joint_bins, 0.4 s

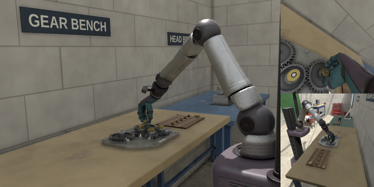R joints 12 33 -11 90 32 24 -36, 631 -167 912, 0 0 -100, 99 -16 0, 31, tips 15 24 124, 21 69 125, 4 70 125, -12 70 122, -27 72 109. Torso joints 597. Base. Camera -191 924 1241, 61 -78 -14, -79 -61 -3

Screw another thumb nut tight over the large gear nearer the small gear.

128 128 128 128 128 128 128 58 128 129 128 128 125 127 128 121 128 128 121 128 128 121 128 128 128 128 128
